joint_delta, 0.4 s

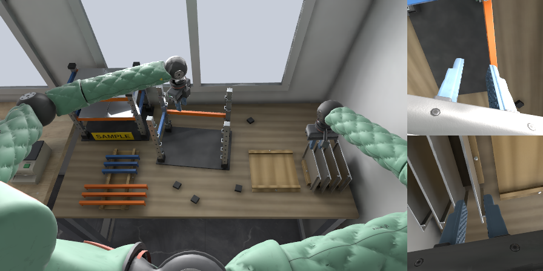R joints 91 74 -115 93 85 -66 16, 712 -647 179, 1 -6 -100, -10 99 -6, 24. L joints 72 17 -80 83 -108 91 131, 834 -74 238, 0 0 -100, 92 -39 0, 31. Torso joints 911. Base. Camera 51 -285 1107, 58 9 -81, 11 -99 -3

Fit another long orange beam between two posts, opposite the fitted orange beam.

R500500500499500500499500 L519560497577529515332501 B500500500
